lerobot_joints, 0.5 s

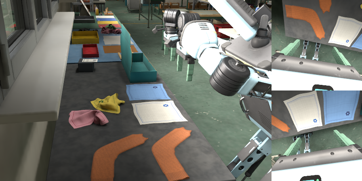R joints 129 73 -71 118 108 -115 49, 387 -371 294, 0 0 -100, 0 -100 0, 110. L joints 130 8 -69 90 -77 112 -93, 431 -12 324, 0 0 -100, 0 -100 0, 110. Torso joints 397. Base. Camera 829 1023 710, -17 -90 -40, -98 18 2
{"right_j1.pos": 129.4, "right_j2.pos": 72.8, "right_j3.pos": -70.5, "right_j4.pos": 117.6, "right_j5.pos": 108.5, "right_j6.pos": -115.0, "right_j7.pos": 49.5, "right_grip.pos": 100, "left_j1.pos": 130.1, "left_j2.pos": 7.6, "left_j3.pos": -69.1, "left_j4.pos": 90.0, "left_j5.pos": -76.6, "left_j6.pos": 111.9, "left_j7.pos": -92.7, "left_grip.pos": 100, "t1.pos": 396.6, "forward.pos": 0.0, "left.pos": 0.0, "turn_left.pos": 0.0}

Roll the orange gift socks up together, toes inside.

{"right_j1.pos": 129.3, "right_j2.pos": 72.9, "right_j3.pos": -70.6, "right_j4.pos": 117.4, "right_j5.pos": 108.4, "right_j6.pos": -114.9, "right_j7.pos": 49.2, "right_grip.pos": 100, "left_j1.pos": 130.1, "left_j2.pos": 7.4, "left_j3.pos": -69.2, "left_j4.pos": 89.7, "left_j5.pos": -76.7, "left_j6.pos": 111.9, "left_j7.pos": -92.8, "left_grip.pos": 100, "t1.pos": 396.6, "forward.pos": 4.6, "left.pos": 38.9, "turn_left.pos": -3.1}
